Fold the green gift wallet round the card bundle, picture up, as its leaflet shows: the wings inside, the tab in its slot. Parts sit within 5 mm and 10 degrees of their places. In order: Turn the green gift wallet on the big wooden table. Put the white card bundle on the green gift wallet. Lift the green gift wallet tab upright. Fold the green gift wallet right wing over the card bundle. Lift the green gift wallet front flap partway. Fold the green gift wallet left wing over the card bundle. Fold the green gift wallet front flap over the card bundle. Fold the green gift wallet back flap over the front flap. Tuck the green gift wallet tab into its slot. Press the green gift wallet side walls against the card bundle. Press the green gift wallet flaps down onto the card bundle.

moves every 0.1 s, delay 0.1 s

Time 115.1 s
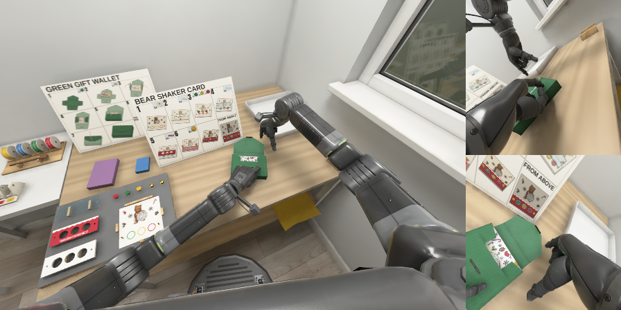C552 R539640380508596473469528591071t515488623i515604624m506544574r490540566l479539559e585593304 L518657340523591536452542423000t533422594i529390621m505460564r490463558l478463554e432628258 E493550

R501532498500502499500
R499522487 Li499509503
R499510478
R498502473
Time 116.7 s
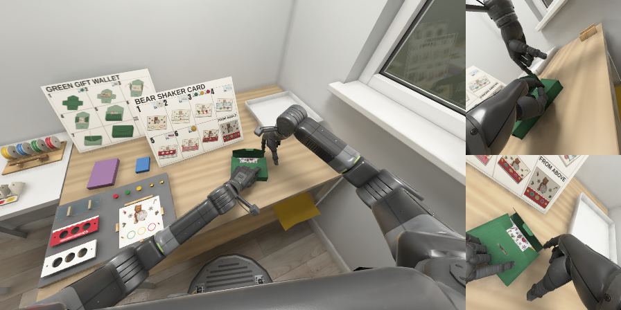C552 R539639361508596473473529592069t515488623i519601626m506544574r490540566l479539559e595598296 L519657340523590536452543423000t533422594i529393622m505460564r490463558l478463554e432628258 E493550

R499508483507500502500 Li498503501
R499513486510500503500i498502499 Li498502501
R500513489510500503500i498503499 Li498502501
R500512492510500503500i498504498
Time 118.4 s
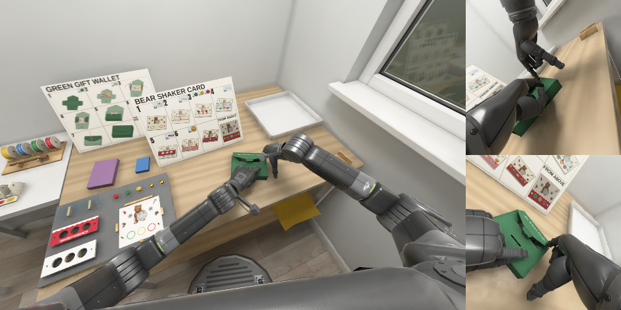C552 R539646353502600494473507596072t515488623i515606624m506544574r490540566l479539559e604603281 L518657340522591536452542423000t533422594i529389621m505460564r490463558l478463554e432628258 E493550

hold
R492499499500498500500 Li500506503
R485498498500496500500
R481497497500495500500 Li500507503
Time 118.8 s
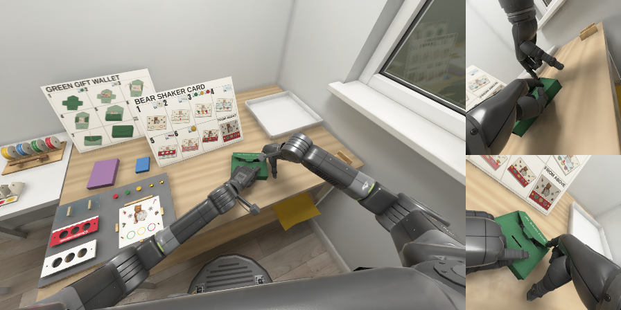C552 R537646353502600494471507595072t515488623i515606624m506544574r490540566l479539559e604603282 L518657341522591536452542423000t533422594i529389621m505460564r490463558l478463554e432628259 E493550

R482497497500496500500
R489499496 Li499506502
R495501494499499500500
R499502492 Li499506502
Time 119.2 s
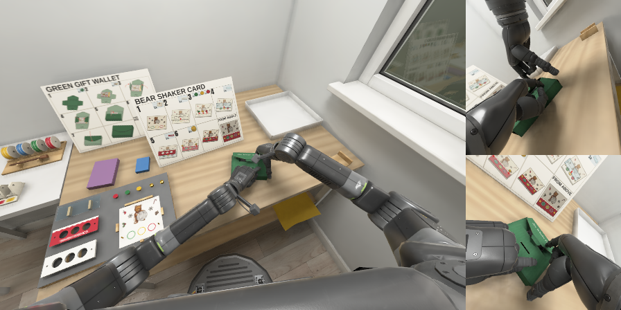C552 R532646352502600494467506594072t515488623i515606624m506544574r490540566l479539559e601604284 L518657340523591536452542423000t533422594i529389621m505460564r490463558l478463554e432628258 E493550

R499502491 Li499507502
R499503491
R499503491i501495502
R499502491
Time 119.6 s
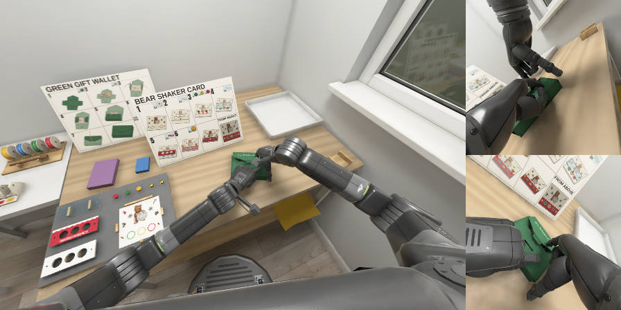C552 R532646349502600494467506594074t515488623i515610622m506544574r490540566l479539559e602605282 L518657340523591536452542423000t533422594i529390621m505460564r490463558l478463554e432628258 E493550

R499501491i501493503
R499501493i501492503
Ri502491503
Ri502491503 Li499507503
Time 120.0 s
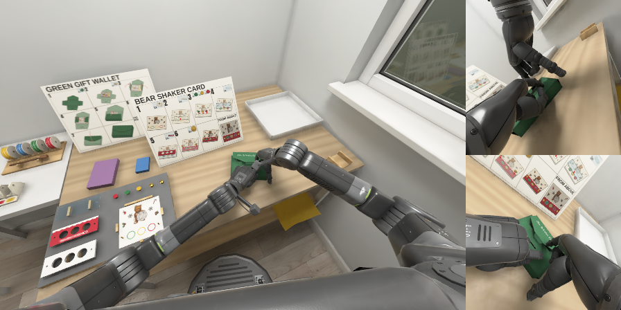C552 R531646346502600494467506594073t515488623i514609622m506544574r490540566l479539559e603605281 L518657341522591536452542423000t533422594i529390621m505460564r490463558l478463554e432628258 E493550

Ri502491503
Li499508503
hold
Li499507502
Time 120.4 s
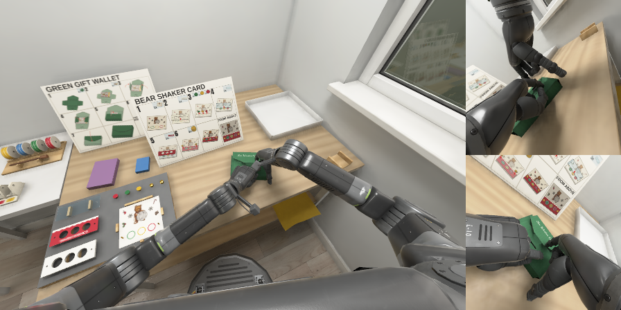C552 R531646346502600494467506594072t515488623i516605624m506544574r490540566l479539559e603605281 L518657341522591536452542423000t533422594i529390621m505460564r490463558l478463554e432628259 E493550

hold
Li499507502
hold
Li499508502
Ri500494502
hold
Li499508503
Li499509503
L498501499
Ri500493502 L498492499i499508503
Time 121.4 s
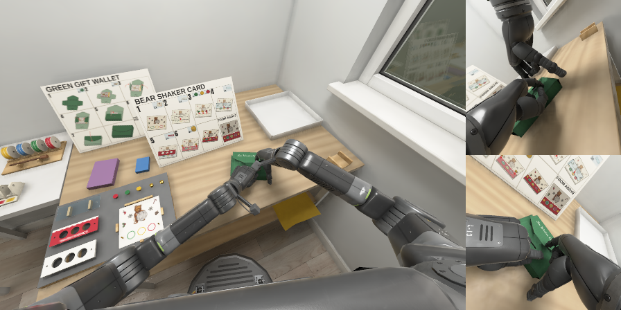C552 R531646346502600494467506594072t515488623i515605624m506544574r490540566l479539559e603605281 L518657341522591536452542423000t533422594i529390621m505460564r490463558l478463554e432628259 E493550

L494485500499501502500
L485482503499503501500
L474485506498505501500i500497499
L464490510497507502500i501494498
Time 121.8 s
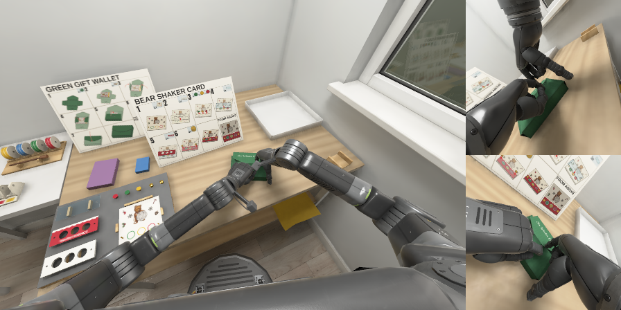C552 R531646346502600494466506594070t515488623i515603625m506544574r490540566l479539559e602605280 L514652341522591534450540424000t533422594i528398624m505460564r490463558l478463554e429626261 E493550

Ri501495501 L462494514497508502500i501493498
L466497522498506501500e466474522
Ri501495501 L473500527e478477520
L482505523
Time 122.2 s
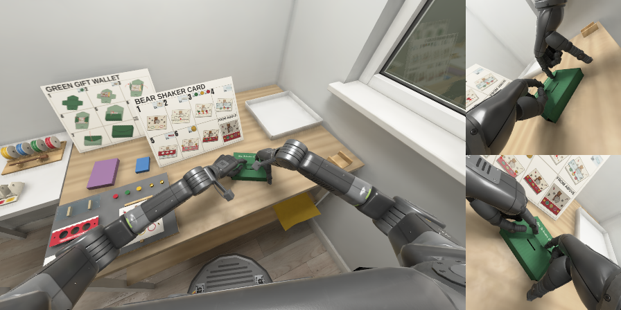C552 R531646346502600494466506594069t515488623i515601625m506544574r490540566l479539559e603605280 L501650348522593529442537427000t533422594i529390622m505460564r490463558l478463554e414618268 E493550

Ri500495501 L490509514
Ri500495501 L495512506
Ri500494502 L498512502
Ri500494502 L500507499
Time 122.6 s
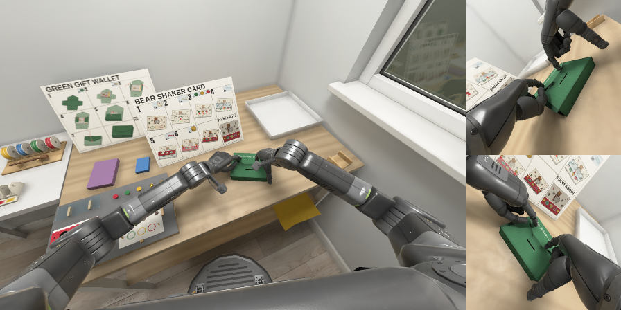C552 R531646346502600494466506594069t515488623i515600625m506544574r490540566l479539559e603605280 L497654354523593529442537427000t533422594i529390622m505460564r490463558l478463554e412614272 E493550

R500498499i500493502
R500490499 Li500501500
R499483501500501500500
R497483506501505500500i500502499
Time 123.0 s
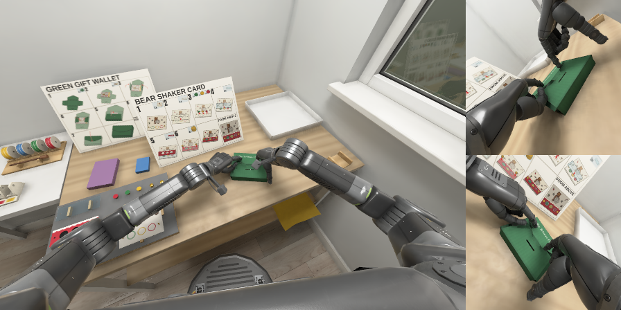C552 R531644346502600493466507594066t515488623i515594627m506544574r490540566l479539559e603605281 L497655354523593529442537427000t533422594i529388620m505460564r490463558l478463554e412615272 E493550

R492489511501509500500i500510497 Li500504501
R488497516502514500500i500511497
R486502519503516500500i500508498 Li500505502
R485505519503517500500 Li500504502
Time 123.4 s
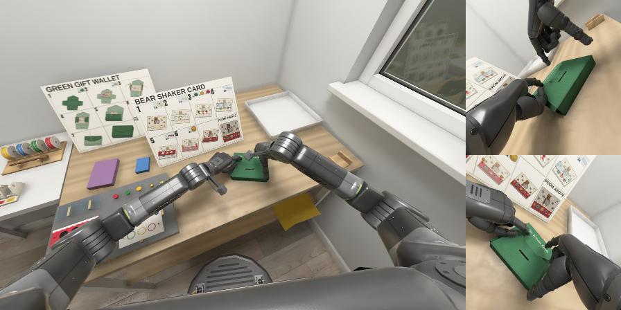C552 R528641351501600495481505598071t515488623i515603624m506544574r490540566l479539559e598606285 L497655354523593529443537427000t533422594i529388620m505460564r490463558l478463554e412615272 E493550

R486505518503516500500i500501500
R488504515503514500500 Li499505502
R492502511503510500500 Li499506502
R496501506
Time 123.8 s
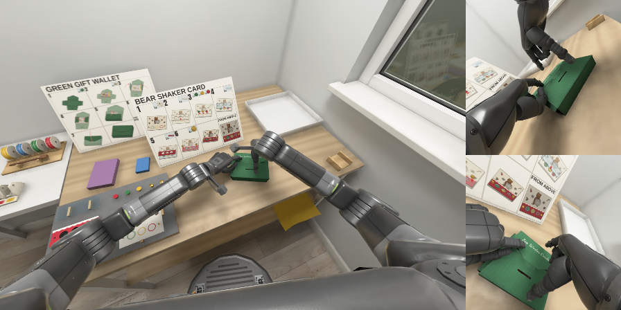C552 R523643358500600499502501600072t515488623i515606624m506544574r490540566l479539559e587610288 L497655354523593530443538427000t533422594i529388620m505460564r490463558l478463554e412615272 E493550

Li499506502
R500499499500500500500 Li500506503
Li500507503
R500499499
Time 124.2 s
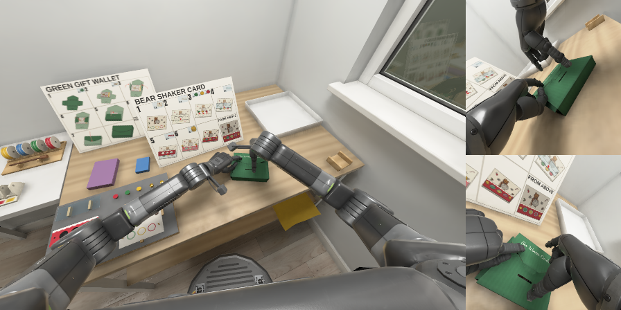C552 R522643359500600500504500600072t515488623i515605624m506544574r490540566l479539559e585611289 L497655354523593530443538427000t533422594i529389621m505460564r490463558l478463554e412615272 E493550

Rt500498500i500503499m500500502 Li499506502
Rt500492496i502510495m499504514r500500504l500500502
Rt499485492i504518490m498532537r498515534l500502521
Rt501481487i505519488m498565537r495552548l496528543 Li499506502
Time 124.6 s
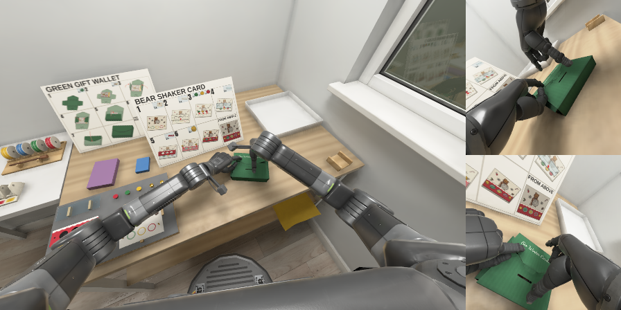C552 R523644359500600500504500600080t515483621i516610622m505545584r490540569l479539561e585611289 L497655354523593530443538427000t533422594i529390621m505460564r490463558l478463554e412615272 E493550

Rt500484487i504517486m499578517r496579534l490568535
Rt500490491m500554498r499575505l489582502 Li500507502
Rt497496496m500525493r502543490l495555485
Rt500498499m500510496r502517492l500521485
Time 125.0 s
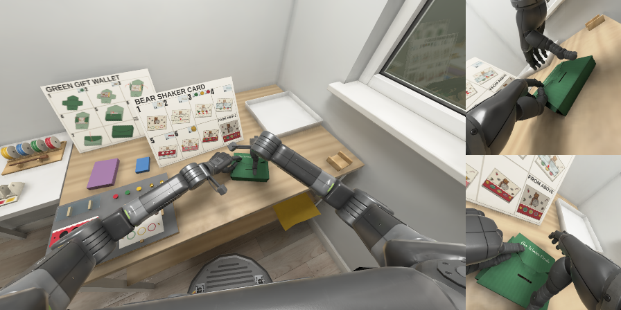C552 R523644359500600500504500600096t515464607i521628609m504624611r486621610l469612596e585611289 L497655354523593530443538427000t533422594i529390621m505460564r490463558l478463554e412615272 E493550

Rt501499499r501506496l501506494
R500506498500501500500l500505495
R500516495499502500500e501503496
R500522494498503500500
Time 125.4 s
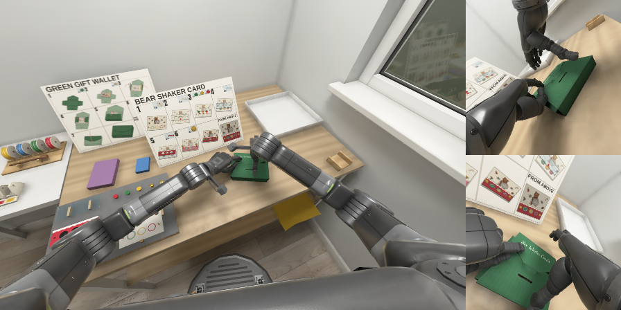C552 R523645359500600500505500600096t515463606i521630607m504630609r488631604l469624585e585611289 L497655354523593530443538427000t533422594i529390621m505460564r490463558l478463554e412615272 E493550

R501521497
R500519498499501500500 Li499507502
R500518498498500500500t500501501i500499501m500498501r500499501l501498502
R500511498499500500500m500499501r500496504 L499501498
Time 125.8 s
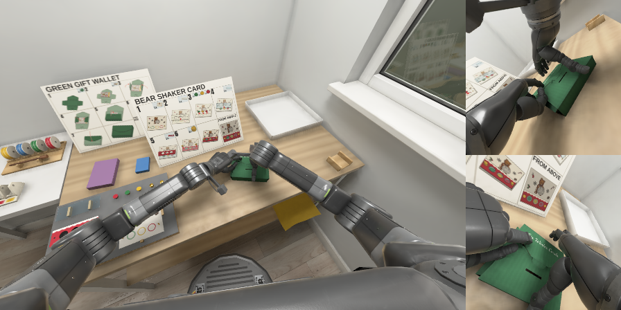C552 R523654358500600497507503600096t515463606i521630607m504630609r488631604l469624585e584613287 L497655354523593530443538427000t533422594i529390621m505460564r490463558l478463554e412615272 E493550

R500502498501500500500t500504503i500498502m500498501r500494506l501497503 L499500497499501501500
R500498497t500505503i500498501 L499500496
R500497497502500500500t500505504i500498501m500498501r500496503l500501500 L499499495500502501500i499506502
R500496497i500498501 L499499495
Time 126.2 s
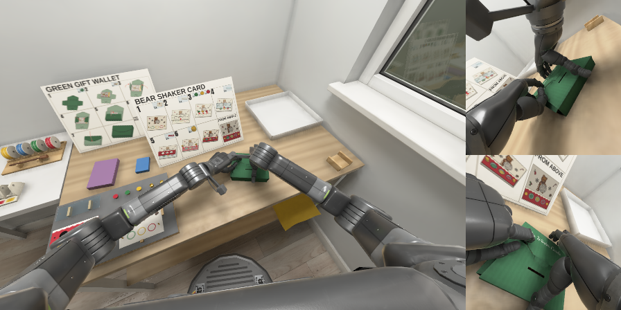C552 R523655357500600497507503600096t515465607i521627609m504628610r488625610l472618591e584614286 L497655353523593529442537428000t533422594i528391621m505460564r490463558l478463554e412614272 E493550

R500495497502500500500t500503503 L499498495
R500495497t500503502i500499501m500499501r500499501l500500501 L499498495499501501500i501505502
R500496497502500500500t500503502i500498501m500498501r500498501 L500497496
Rt500503502m500498501 L500498497i501503501
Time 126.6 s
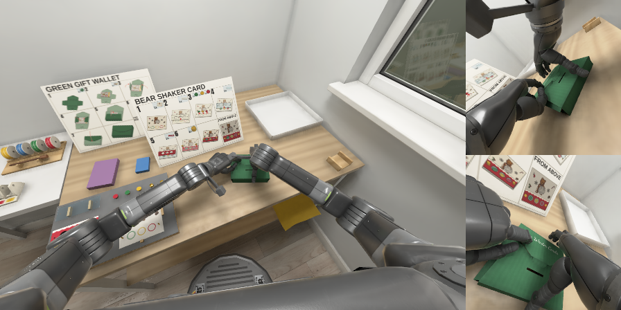C552 R523654356500600499507501600096t515469610i521626610m504627611r488623611l471620590e585614285 L497654352523593529441537429000t533422594i528393622m505460564r490463558l478463554e410614272 E493550

Ri500499501 L500499498500501500500i501502501
R500498499 L500500498
Rl500501499 Li502501500
Rt500502501i500499501m500499501r500499501
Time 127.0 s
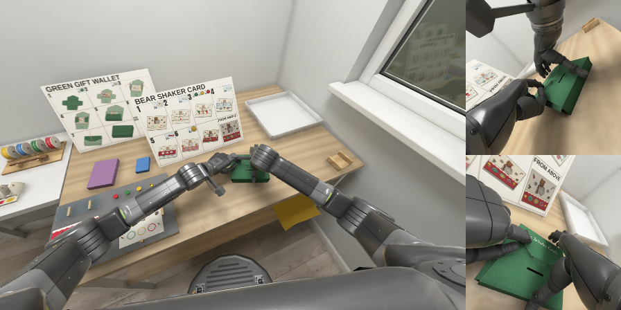C552 R523654356500600500507500600096t515470612i521625611m504625611r488622612l472617592e585614285 L497654352523593529440537429000t533422594i528392622m505460564r490463558l478463554e410613272 E493550

Li502501500
Rl500500499 Li502501500
Rt500502501 Li502500500
Rl499500500
Rl500501499
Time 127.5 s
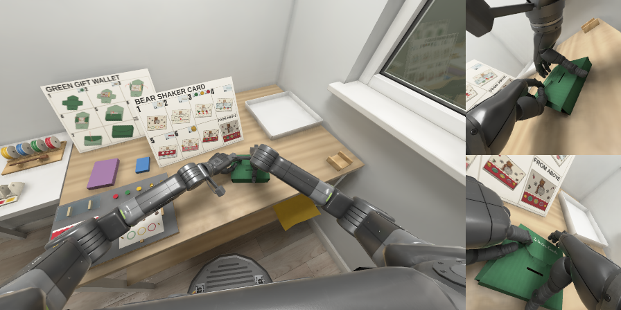C552 R523654356500600500507500600096t515471612i521624612m504624612r488621613l472616594e585614285 L497654351524593528440537429000t533422594i529391622m505460564r490463558l478463554e410613272 E493550

R500499499
Rl500502498
Rt500501501 Li500500501
hold
Li499501500
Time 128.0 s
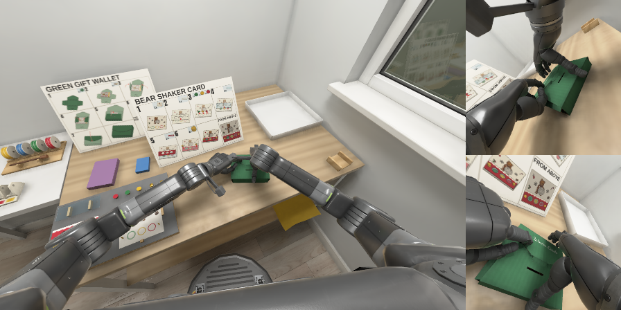C552 R523653356500600500507500600096t515472612i521624612m504624612r488621613l472616594e585614285 L497654351524593528440537429000t533422594i530390622m505460564r490463558l478463554e410613272 E493550

Rt500501501 Li500500499
hold
Ri500499501 Li500501500
Rm500499501l500501499
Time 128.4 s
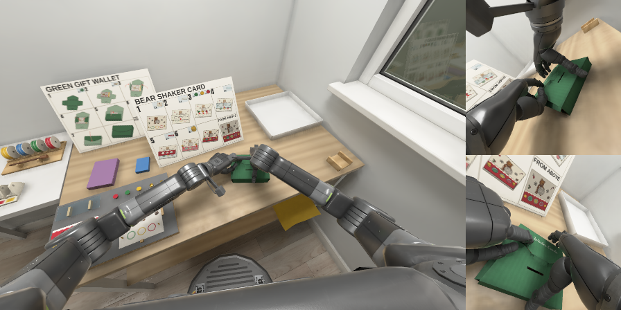C552 R523654356500600500507500600096t515472613i521624612m504624612r488621613l472616593e585614285 L497654351523593528440537429000t533422594i529389621m505460564r490463558l478463554e410613272 E493550

hold
Rt500502501r499499501 Li500502501
Ri500499500
Rr500499501 Li500503501
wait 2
Rl500501500 Li500502501
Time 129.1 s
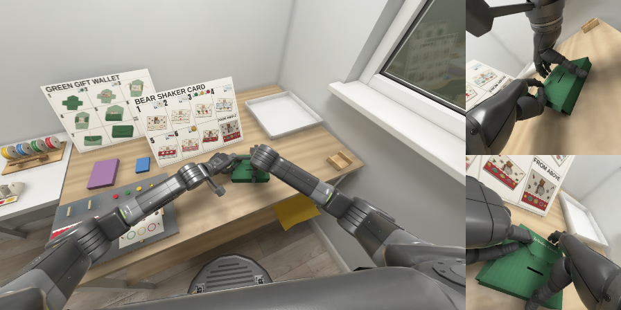C552 R523654356500600500507500600096t515472613i520622613m504623613r488620614l472616594e585614285 L497654351523593528440537429000t533422594i529390621m505460564r490463558l478463554e410613272 E493550

hold
hold
hold
Li500503501
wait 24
Li501503501
hold
hold
hold
hold
hold
Li500503501
hold
hold
hold
hold
hold
Li500502501
hold
hold
hold
Li500503501
hold
hold
hold
hold
hold
hold
hold
hold
hold
hold
hold
hold
hold
hold
hold
hold
hold
hold
Li500503500
hold
hold
hold
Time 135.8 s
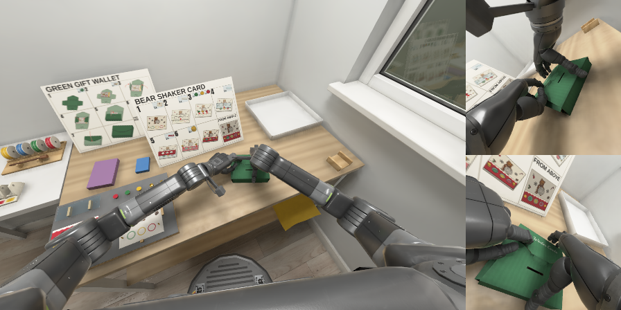C552 R523654356500600500507500600096t515472613i520622613m504623613r488620614l472616593e585614285 L497654351523593528440537429000t533422594i529390621m505460564r490463558l478463554e410613272 E493550

Li500502501
hold
hold
Li500504502
hold
hold
Li500503501
hold
hold
Li500502501
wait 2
R500499500500499500500t500501501i500501500r500501499l500501499
R499500501500496500500t500498499i501502499m500501499r500504497l499503497
R498501502500494500500t500496498i501503499m500502499r500506495l499505495
R498502502500494500500t500496498l499504496
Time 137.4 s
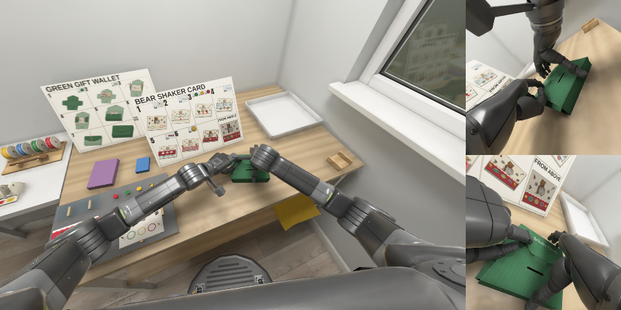C552 R523654356500600500505500600096t515472613i521623612m504624613r488621613l472617592e586614285 L497654351524593529440537429000t533422594i529390622m505460564r490463558l478463554e410613272 E493550

R498501501500496500500t500497498
R499500500t499498499l500501499
R499501500499499500500
R500503500497500500500t499500500
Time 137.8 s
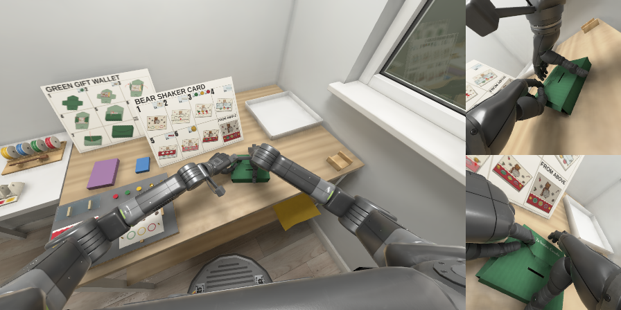C552 R522654357500600500499500600096t516467610i521625611m504625612r488626609l471621588e586613285 L497654351524593529440537429000t533422594i529390622m505460564r490463558l478463554e410613272 E493550

R500504500495500500500
R500505500495500500500i500498501m500499501r500499501
Rt500502501m500501500r500494505l501495505 Li500502500
R500500499t500506504i500497502m500499501
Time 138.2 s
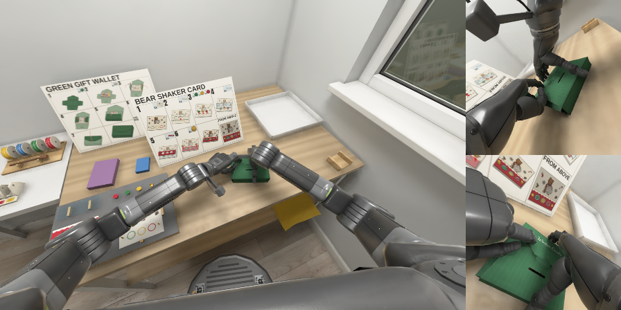C552 R522656357500600494499506600096t515467610i521625612m504625613r488626609l470622588e585613286 L497654351524593529440537429000t533422594i529390622m505460564r490463558l478463554e410613272 E493550

Ri500497501m500499500
R500498499t500507504i500498501l500498502
R500498499502500499500r500498501 Li500503501
R500497500m500499500
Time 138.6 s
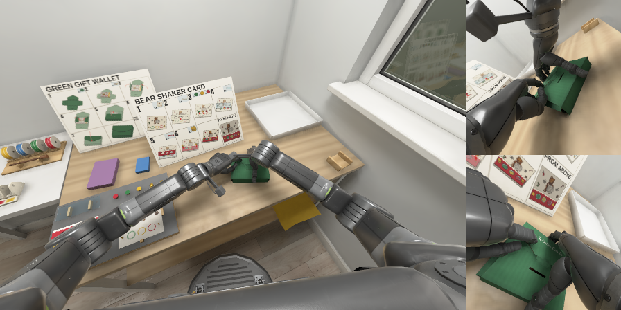C552 R522656356500600492499508600096t515468611i521622613m504624613r488621613l471617593e585613287 L497654351524593528440537429000t533422594i529390621m505460564r490463558l478463554e410613272 E493550

R500497500502500500500t500504503i500498501 Li500503501
R500497501502500500500 Li500503501
R500497501503500500500r500498501
Rm500500501 Li500501501
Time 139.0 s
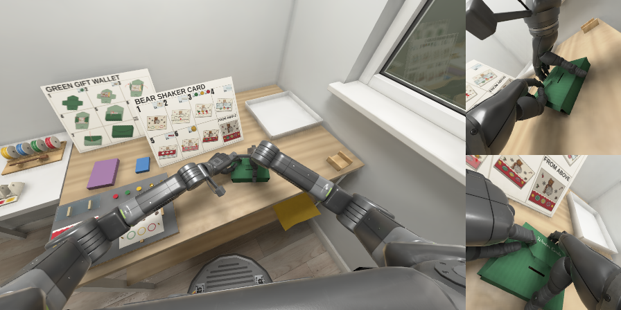C552 R522655357500600494498506600096t515470613i521621613m504623613r488620613l471616593e585613286 L497654351524593528440537429000t533422594i529391621m505460564r490463558l478463554e410613272 E493550

R500496500502501500500t500504502i499498502m500499502r500498501l501499501
R500496500502501500500t500504502i499497502m500498501 Li500502501
Rt500505503i500495503m500497502r500497501l500498502 Li500502501
Rt500507504i500495503m500497502
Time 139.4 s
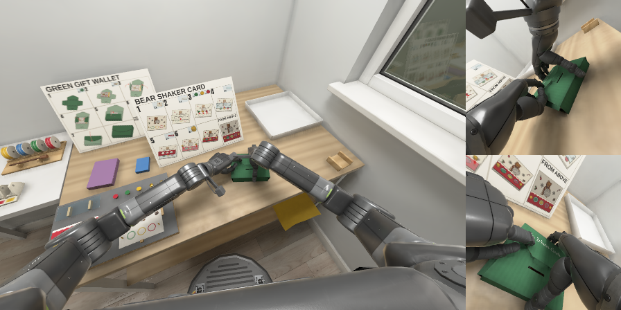C552 R522654357500600497499503600096t515472614i521620615m504622614r488620614l472615594e585613286 L497654351524593528440537429000t533422594i529391622m505460564r490463558l478463554e410613272 E493550

Rt500507504r500497501
Rt500509504i500495503m500497502l500498501 Li500501500
Rt500510504i500494503m500497501l500498501
Rt500510504i500492503m500497501l500498501 Li499500500
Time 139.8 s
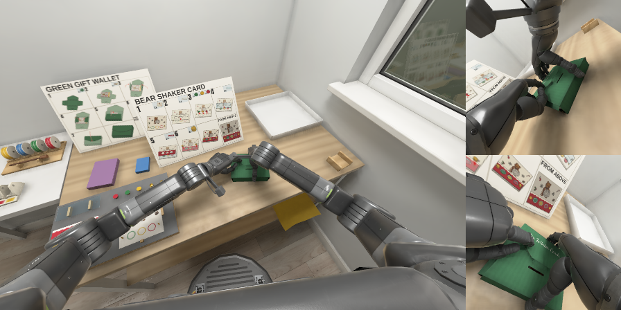C552 R522654357500600498499502600096t515474615i521618616m504619617r488618614l472613596e586613286 L497654351524593528440537429000t533422594i529391622m505460564r490463558l478463554e410613272 E493550

Rt500510504i500492503m500497501r500497501l500499501
Ri500492504m500497502r500497502
hold
Rt500509503m500498501r500497502l500499501
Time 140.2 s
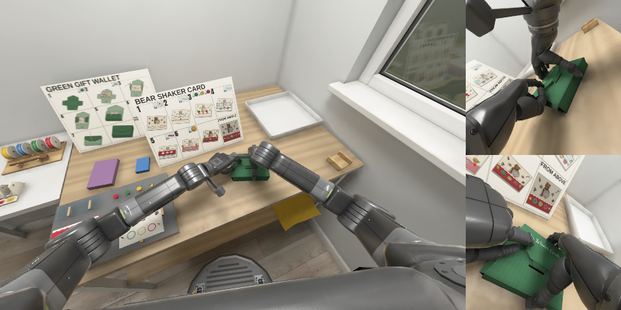C552 R522654357500600499499501600096t515478617i521616617m504616618r488617615l472611597e586613286 L497654351524593529440537429000t533422594i529390622m505460564r490463558l478463554e410613272 E493550

Rt500510504i500492504m500497501r500496502l500498501
Rt499508503
Rt499507503m500498501r500497502l500498501
Rt499505502i500495502m500500501l500499501 Li499500500
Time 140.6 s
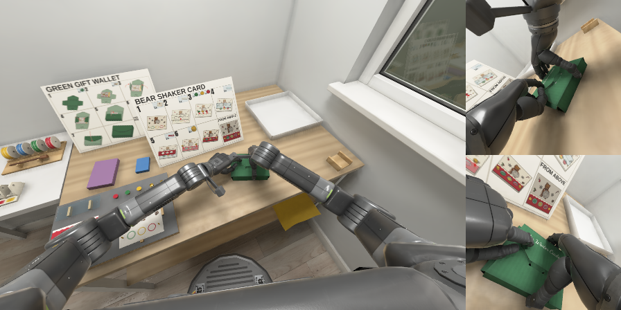C552 R522653357500600499499501600096t515480618i521615619m504614619r488614617l472609598e586613286 L497654351524593528440537429000t533422594i529391622m505460564r490463558l478463554e410613272 E493550

Rt500503502i500497502
Rt500502501i500498501m500502500
Rt500501501i500498501
Rt500501500
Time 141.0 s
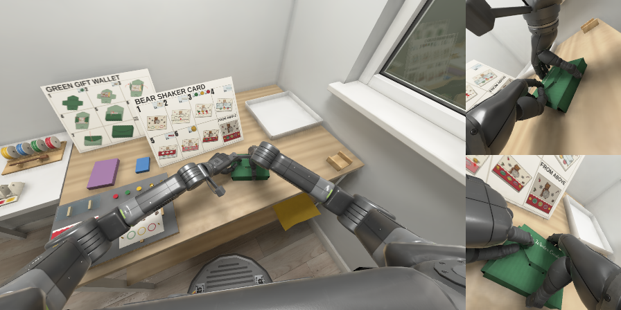C552 R522654357500600499499501600096t515479618i521615619m504614620r488614617l472608599e586613286 L497654351523593528440537429000t533422594i528390622m505460564r490463558l478463554e410613272 E493550

R500499500500499500500t500505502i500495502m500499500r499498501 Li501500500
R500498499501499500500t500511504i500492503m500497501r499497501
R500498499501499500500t500512504r500497501 L500500499
Rt500513504i500492504m500496502l500498501 L500502499
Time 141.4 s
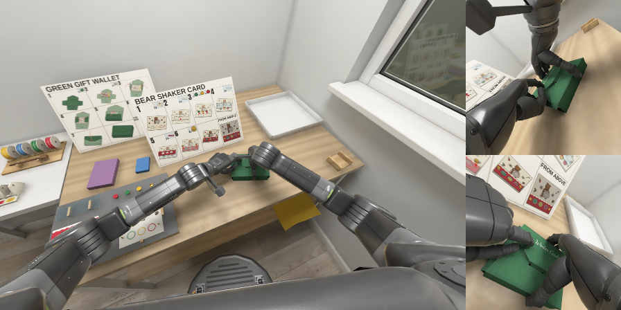C552 R522653357500600499498501600096t515481619i521613620m504613620r487612618l472608599e586613286 L497654351524593528440537429000t533422594i529390621m505460564r490463558l478463554e410613272 E493550

Ri500493503r500498501 L500504499
Rt500510503i500492503r500499501l500498502 L500505499
Rt500508502m500498501 L500505499
Rt500506501i500496501r500498501l500498501 L499505500
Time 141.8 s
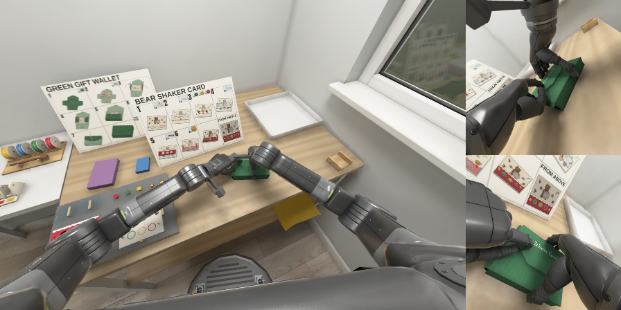C552 R522653357500600500498500600096t515485621i521610621m504611622r487611619l472607601e586613286 L497655351524593529440537429000t533422594i529389621m505460564r490463558l478463554e410614272 E493550

Rt500503501i500498501r501500500 Li499501500
Rt500501500i500500501m500499501r500500501
Rt500499500i500500501m500500501 Li499502501
Rt500498499i500499500m500501500
Rt500498499i500499500r500498501
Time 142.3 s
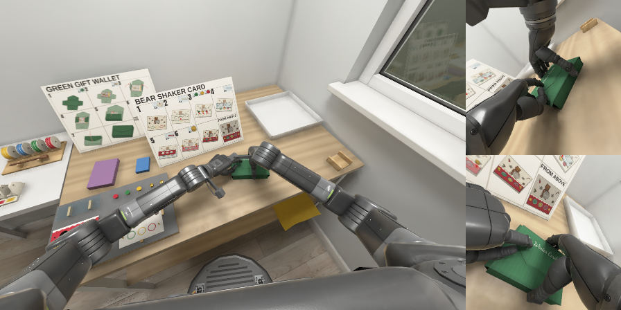C552 R522653357500600499498501600096t515485621i521612621m504611623r487611620l472604602e586613286 L497656351524593529440538430000t533422594i529389621m505460564r490463558l478463554e410614271 E493550

Rt500500501i500497501m500499500l500499501 Li498503501
Rt500501501r500498501
Rt500500501i500499501m500501500r500499500 Li498503501
R500500499t500494497i500505497m500506496r500504497l500506496
R500501500t503488494i500511493m500511493r500513491l499513490 Li498503501
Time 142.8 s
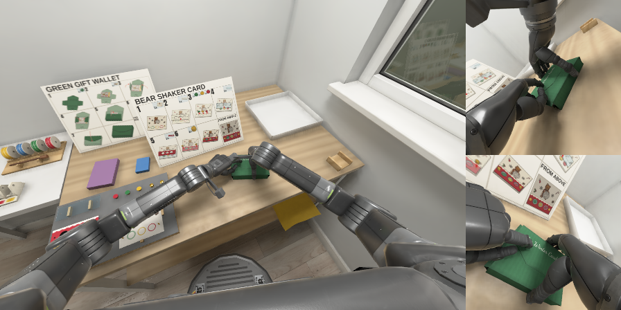C552 R522653357500600499498501600096t515484621i521611621m504611622r487610621l472604602e586613286 L497656351524593529440538430000t533422594i529389621m505460564r490463558l478463554e410614271 E493550

R500502500t501486492i500513491m500512492r500511492l499515487
Rt502491493i500509493m500508494r500508494l499511490 Li499504502
Rt498496496r500505496l500505496 L499500501
L499500502
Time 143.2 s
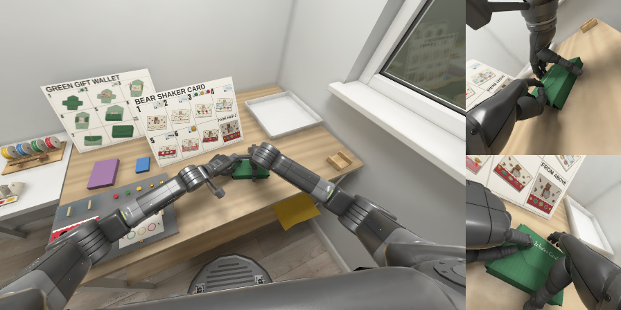C552 R522654357500600499498501600096t517470613i521623613m504624614r487621612l471619590e586613286 L497656351524593529440538430000t533422594i529389621m505460564r490463558l478463554e410614271 E493550

Rl500501500 L499499503
hold
L499500501
hold
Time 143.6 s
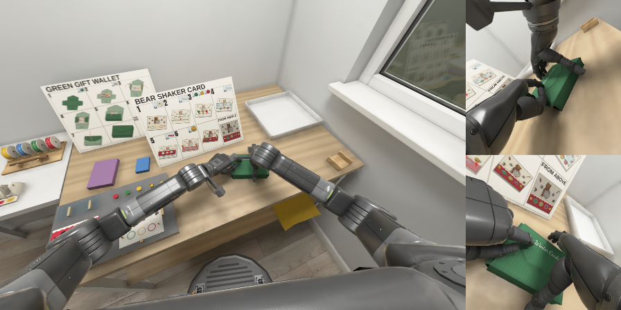C552 R522654357500600499498501600096t515469612i521624612m504625613r487625610l471620589e586613286 L497655352524593529440538429000t533422594i529391622m505460564r490463558l478463554e410614272 E493550

hold
L499498500i499502500
L499496500
L499495500i499501500
L499495500
